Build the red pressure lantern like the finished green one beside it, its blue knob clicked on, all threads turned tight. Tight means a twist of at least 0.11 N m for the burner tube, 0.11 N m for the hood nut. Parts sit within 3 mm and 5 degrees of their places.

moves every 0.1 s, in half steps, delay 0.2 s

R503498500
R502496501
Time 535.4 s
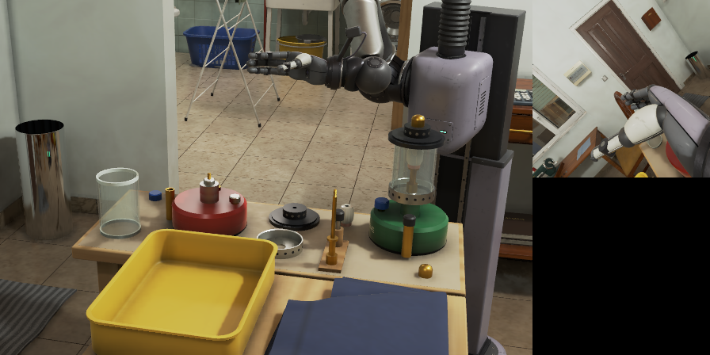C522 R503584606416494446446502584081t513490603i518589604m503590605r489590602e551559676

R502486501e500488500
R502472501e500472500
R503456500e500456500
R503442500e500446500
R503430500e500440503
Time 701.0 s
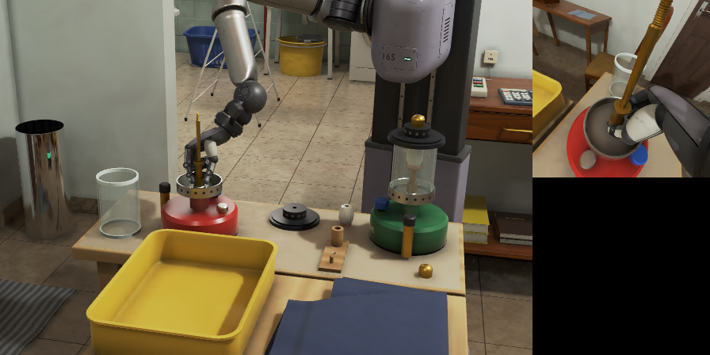C522 R469649623496584445404512525006t509525604i515550605m505536558r491534553e483559694

hold
Rt510523492i504478490m500500497r500501498
hold
Rt511523491m500501498r500501498
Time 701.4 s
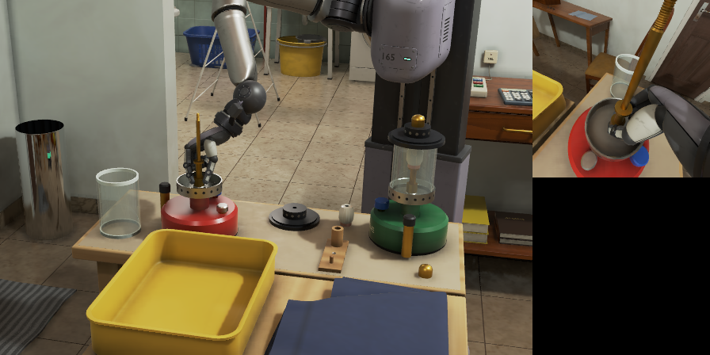C522 R469649623496583445404512524006t508525604i513550605m506537555r491534550e483559694

R501498501500500500500
hold
R501496501r500501499
hold
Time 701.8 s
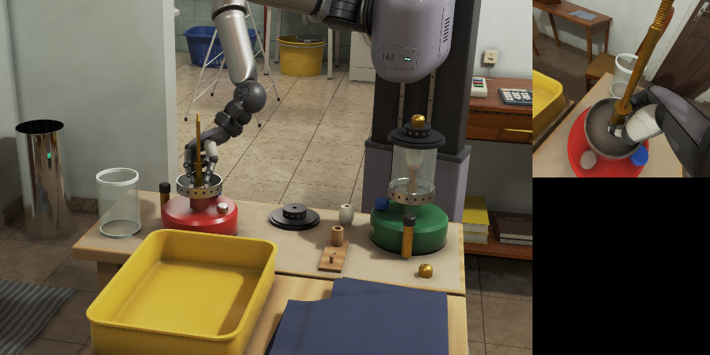C522 R469649622497583445404512524004t514527604i515549605m505537553r491535548e483559694

Rt501519493r500501499
hold
Rt500513495i501486494
R502498510t500504499i500496499
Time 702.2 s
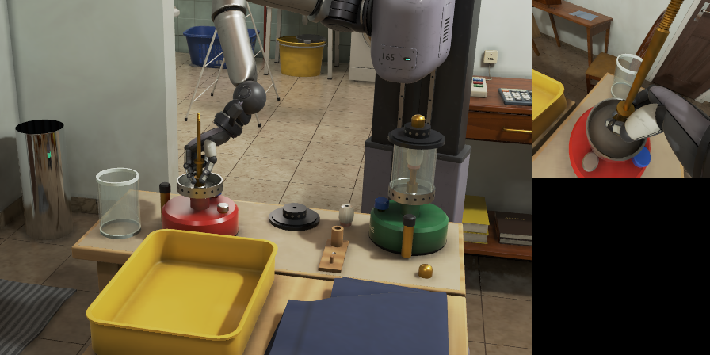C522 R469649622497583445404512524001t518529603i515547605m506537553r491536547e483559694

R504502514t498495501i500505501
Rt498494501i500507502
Rt498494500i500507501
Rt497495500i500507500r500500501
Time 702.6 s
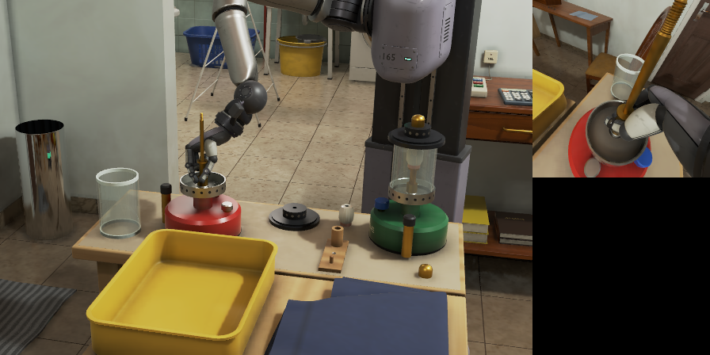C522 R469649623497583445404512524002t521528603i515547604m506537553r491536547e483559694

Rt493491501i499510501m500499504r500499504
Rt491490501m500499506r500498505
Rt489490501i498506501m500499507r500498506
Rt492494500i499503500m500500505
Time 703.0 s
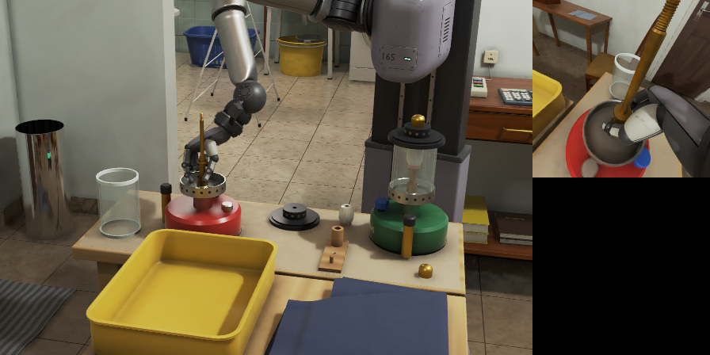C522 R469649623497583445404512524014t518520604i514556605m506537555r491535549e483559695

Rt498501500m500500504r500500503
Rt502504500m500500502
R504498498
hold
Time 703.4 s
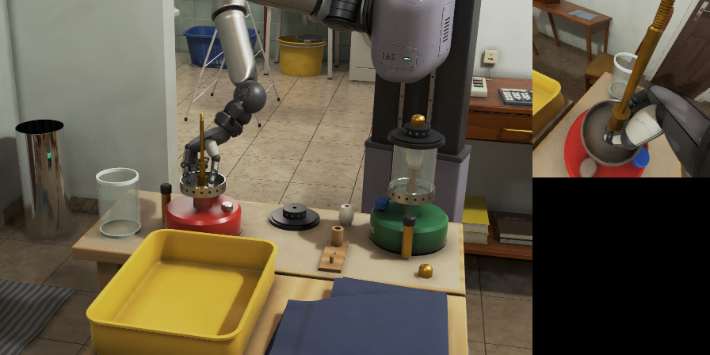C522 R469649624497583445404512524020t510515604i513560606m506536562r491534555e483559695

hold
Rt501501500
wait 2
R507500507503492500500
R513502515503486500500
R513502515503486500500
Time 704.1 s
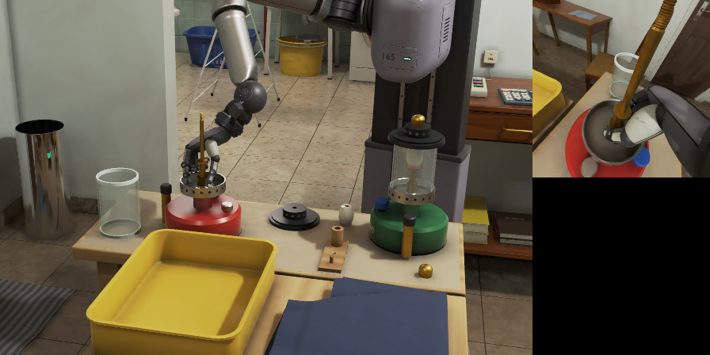C522 R469649623497583445404512524018t513518604i513561606m506536562r491534555e483559695

hold
hold
hold
hold
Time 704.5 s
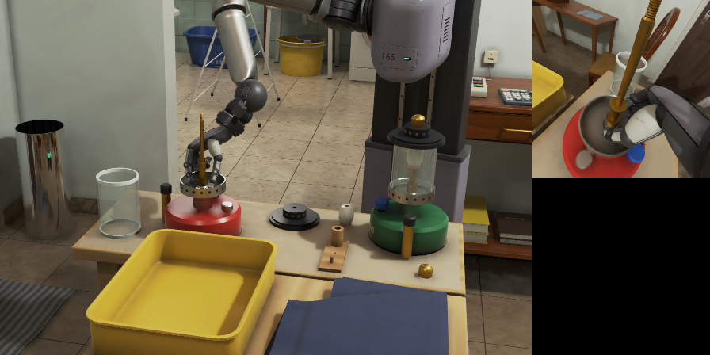C522 R471649625500584446402512518018t513518604i513561606m506536562r491534555e482559697

R503498500500498500500
R503498500500494500500
R501498501500492500500
R500498500500490500500
R500498497500488500500
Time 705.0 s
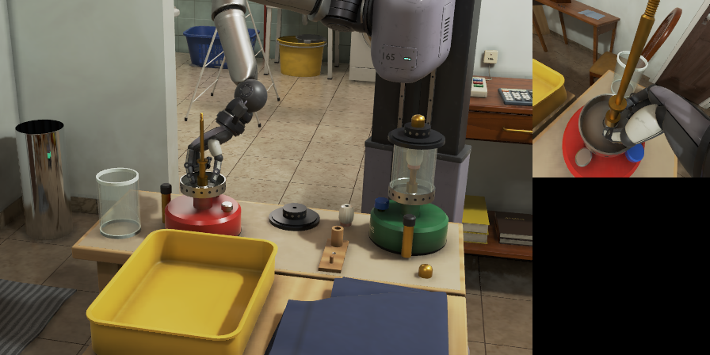C522 R471650625502584446402512516018t513518604i513561606m506536562r491534555e482558698

R501496496499486501500
R500496497499482501500
R500498497500478500500
R500498500500482500500
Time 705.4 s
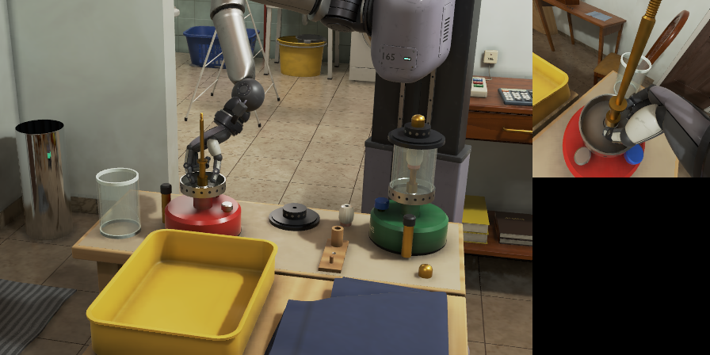C522 R471649625505584446401512509018t513518604i513561606m506536562r491534555e482558699

hold
hold
hold
hold
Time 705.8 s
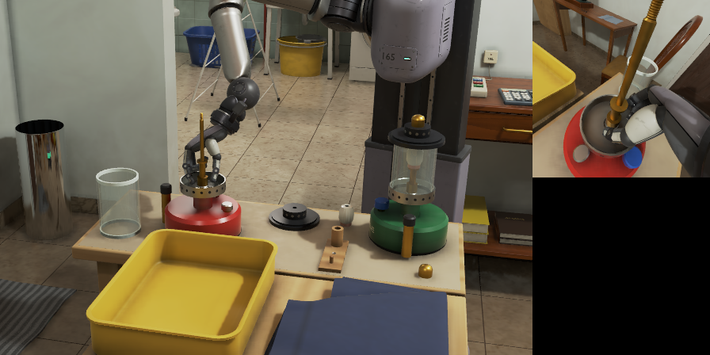C522 R470649625510584447401512501018t513518604i513561606m506536562r491534555e481558701

Rt500504500i500494500
hold
Rt500504500i500494500
Rt500504500i500494500
Rt500504500i501494500
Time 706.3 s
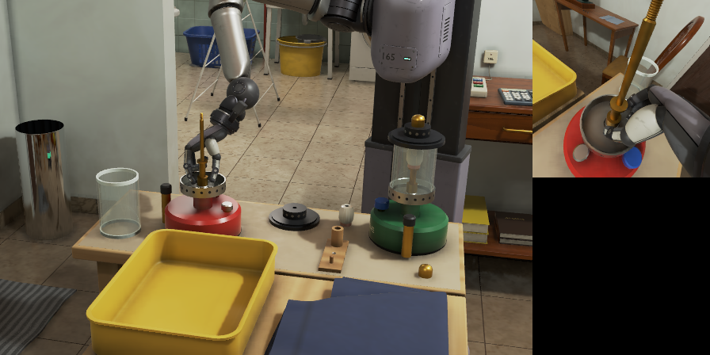C522 R471649625510584447401512500013t513521604i513556606m506536562r491534555e481558701

Rt500504500i500498499
Rt500504499i501492498
Rt501513496i502484494m500500498r500500498
Rt502521492i504476490m500500497
Rt502523491i505475489r500500498
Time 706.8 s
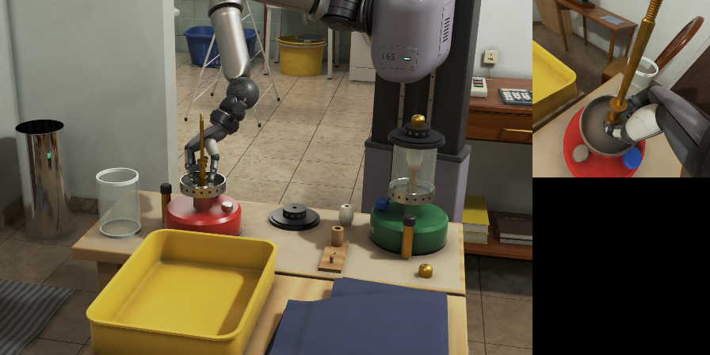C522 R470649625510584447401512500008t513524604i513552605m506536560r491534554e481558701

R503498500500502500500m500500497r500500498
R503498500500506500500m500500497r500500498
R503498500500514500500r500500498
R506498500500522500500m500500497r500500498
R506498500500528500500
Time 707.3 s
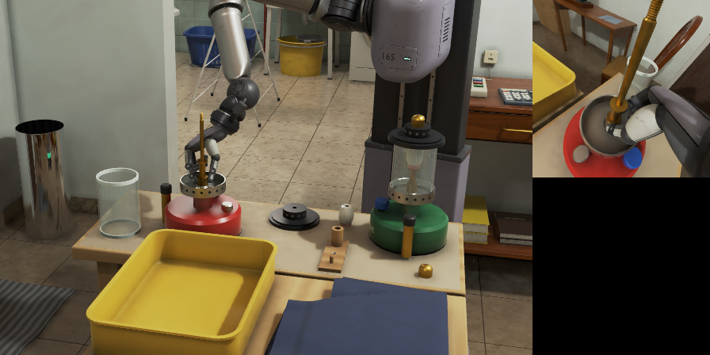C522 R470649625508584447401512503007t513524604i513552605m506536557r491534551e482558700

R506498500500530500500m500500497r500501498
R507498501500532500500
R507498501500532500500
R507498501500530500500t506522492m500501499r500501498
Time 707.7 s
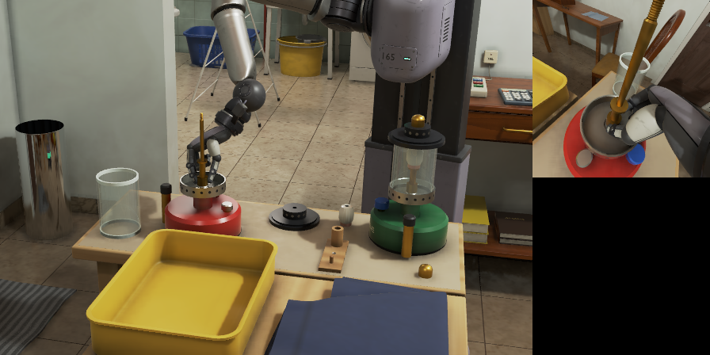C522 R471649625500584446402512519007t510525604i513552605m506536554r491535549e483558696

R507500501500526500500
R506500503500518500500
hold
R501498501500496500500t509522492
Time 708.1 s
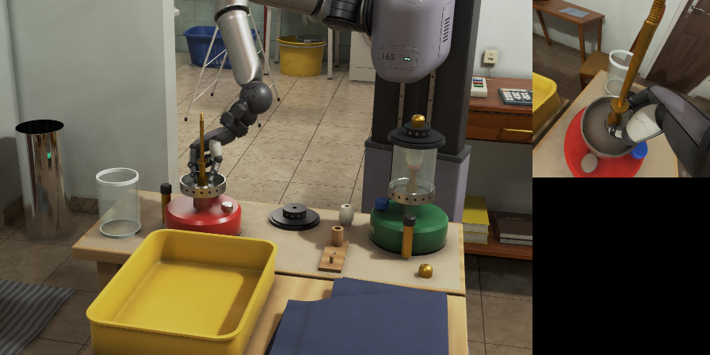C522 R471649625492584446406512533007t509525603i513552606m506537553r491536547e484559692

hold
hold
hold
hold
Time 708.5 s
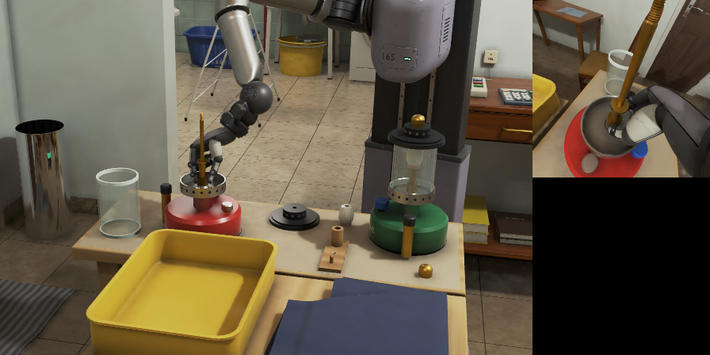C522 R471649625493584446406512531007t509525604i513552606m506537553r491536547e484558693

hold
R504500501500504500500t510522492
R504500501500508500500
R504498501501516501500
R504498501501520501500
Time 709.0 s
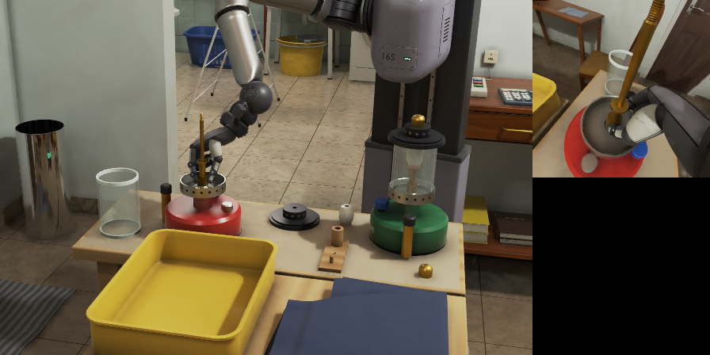C522 R471649625492584446406512532007t509525604i513552606m506537553r491536547e484559692

R504498498500520500500
R503498494500516500500
Rt508523491i504478490
R501498493499506501500
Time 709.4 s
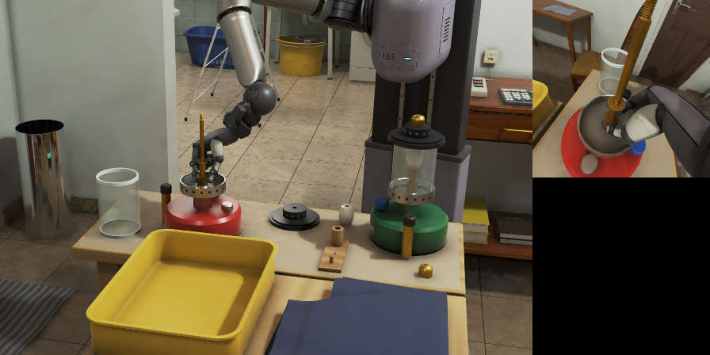C522 R471649626487584448410512542007t512525604i513551605m506537553r491536547e485559690

hold
hold
hold
hold
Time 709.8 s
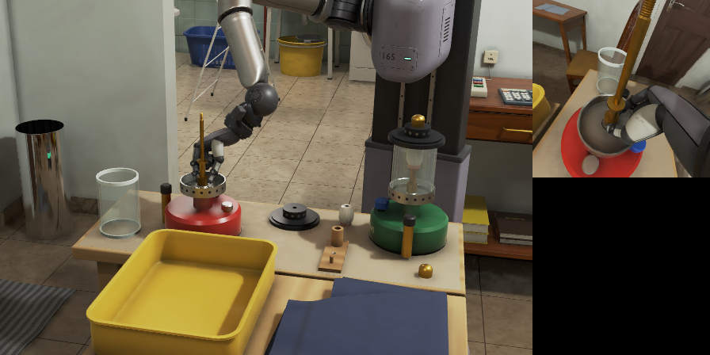C522 R471649626485584448411511544007t512525604i514551605m506537553r491536547e485559689

R501500499500500500500
hold
hold
hold
R501500499
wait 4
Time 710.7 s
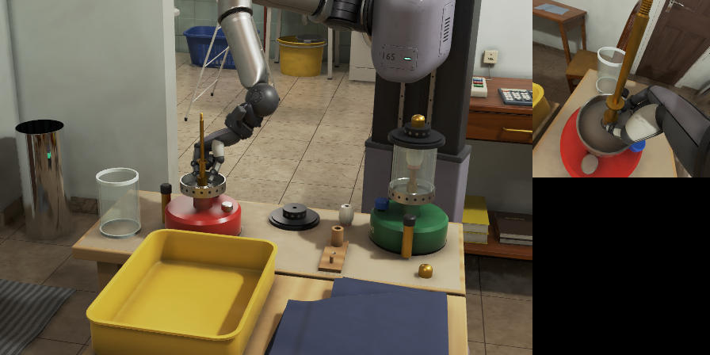C522 R471650626485584448411511544006t514525604i515551605m506537553r491536547e485559689

R498498493t504512497i501488496
R498496490499498499500t499500500i500500501
R498496490t500499500i500502500
Rt501498500i500502500
Rt501497500i500503499
Rt501494500i500507499m500500502r500499502
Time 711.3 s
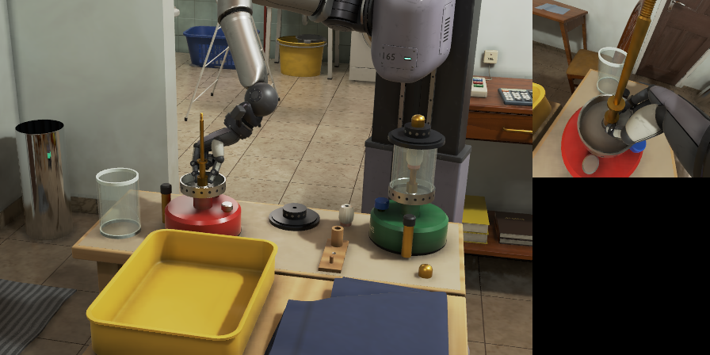C522 R471649626486584448411512543010t512523604i514553606m506537553r491536547e485559689

Rt501494500i499508499m500500505r500499504
Rt500496500i499505500m500499506r500498505
R501498499500498500500t499500500m499499506r500499505
R500498500500492500500m499500505r500499504
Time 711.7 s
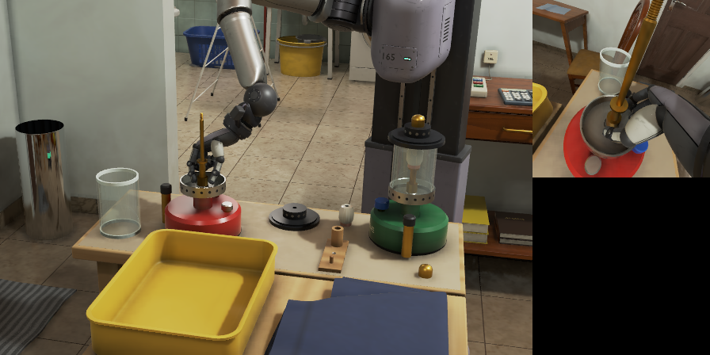C522 R471649625486584448411512543019t513517604i514560605m506537556r491535550e485559689

R500498500501484501500i499499500r500500503
R499498501501472501500
R496498502499464501500
R497498500500464500500
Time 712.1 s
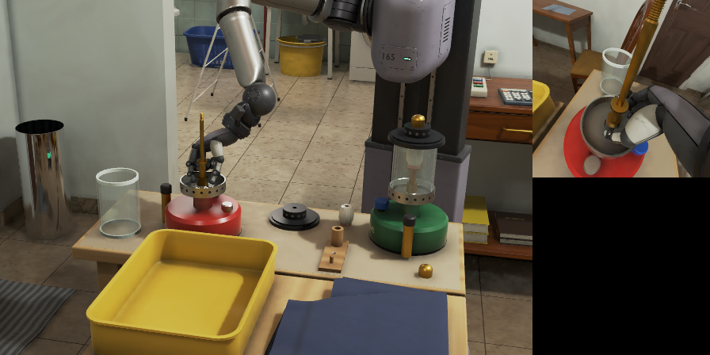C522 R471649625489584447408512538018t512518604i513561605m505537562r491534555e485559690

R499498501500468500500
hold
hold
hold
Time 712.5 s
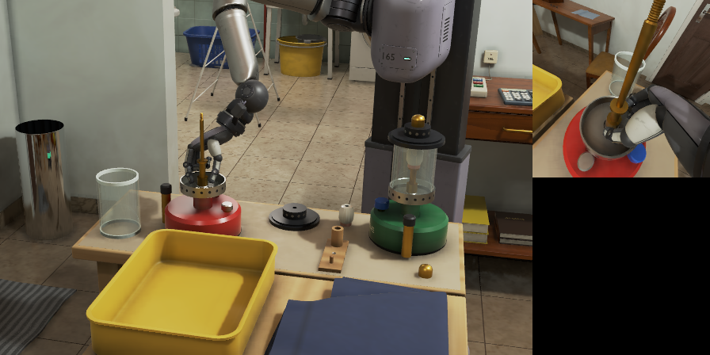C522 R470649625500584446403512519018t512518604i513561605m505537562r491534555e483558696

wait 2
Rt500504500i500495500
R500498500
Ri500495500
Rt500503500i500495500
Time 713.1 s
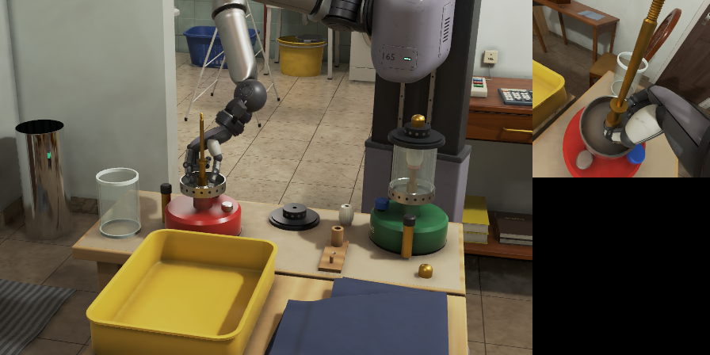C522 R470649625500584446402512518016t512520604i513559605m505537562r491534555e483558696

R501498499t500498500i500495500
Ri500495500
Ri500494500
hold
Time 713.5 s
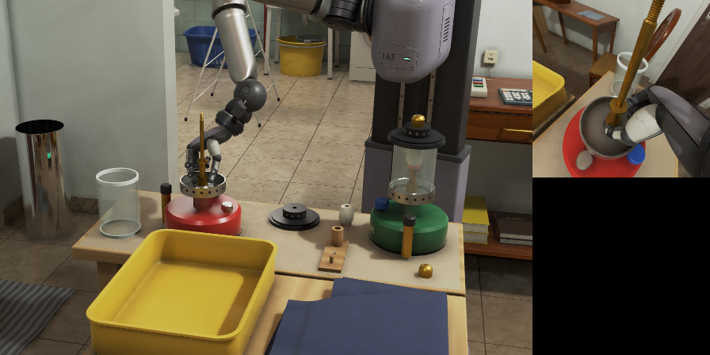C522 R470649625500584446402512518012t512520604i513553606m505537562r491534555e483558696

Rt501511498i502489496m500500499r500500499
Rt502520495i503482492m500500497r500500497
Rt502523493i504479490
Rm500500497
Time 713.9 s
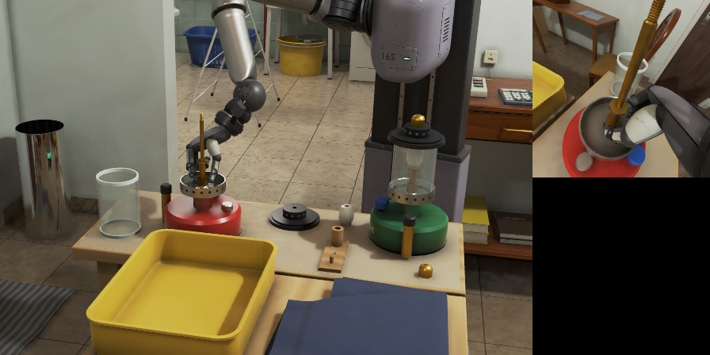C522 R470649625500584446402512518010t512521604i513550606m505537562r491534555e483558696

Rt502513497i502487495m500500497r500500498
Rt502511497i502488495r500500498
Rm500500497r500500498
Rr500500498
hold
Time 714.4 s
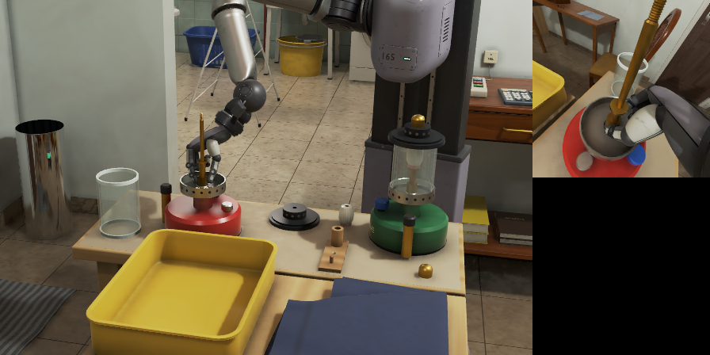C522 R470649625500584446402512518010t512522604i513550605m505537556r491534550e483558696

Rm500500498r500501498
hold
hold
Rm500501498r500501499
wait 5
R503498500500504500500
R503498500499508501500
R503498500499512501500
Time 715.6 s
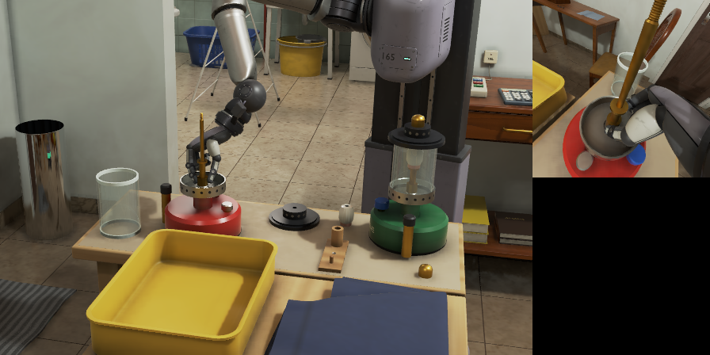C522 R470649625500584446402512518010t512522604i513550605m505538553r491536548e483558696

R504498498500516500500
R504498498500518500500t503512497i502488496r500501499
R506498500500518500500
R503498500500514500500t504515496i502485494
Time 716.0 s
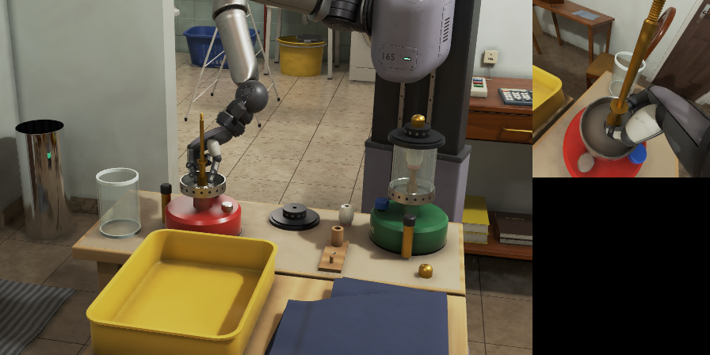C522 R470649625497584446403512523010t511522604i513550605m505538553r491536548e483558694

R503498500500510500500t504512497i501486495
Rt505513497i502486495
Rt505516496i503483494
Rt506519495i504481492
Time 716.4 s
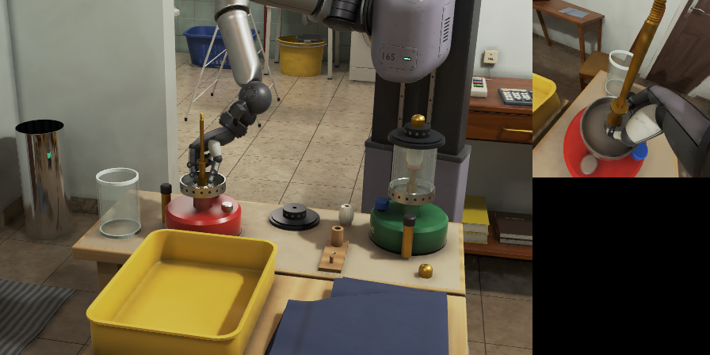C522 R470649625493584446406512531010t511522604i513551605m505538552r491537547e484558692

Rt506521493i504478490
Rt506524491i501475487
Rt506526489i498473485
Rt508524491i503476488
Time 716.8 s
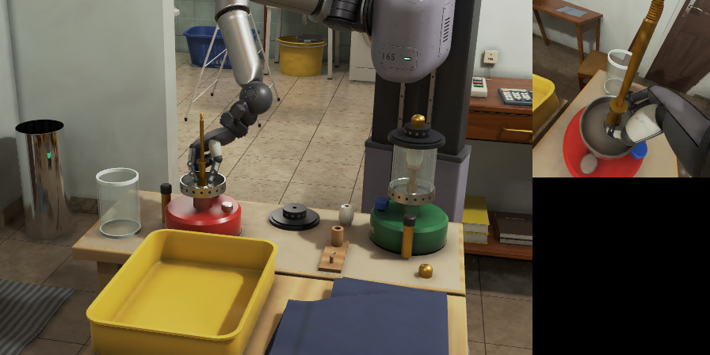C522 R470649625492584446406512532009t511523604i518550605m505538552r491537547e484558692

Rt507519494i502481492
Rt503507499i501493498
Rt500499500i499501500
Rt499498500i497502500
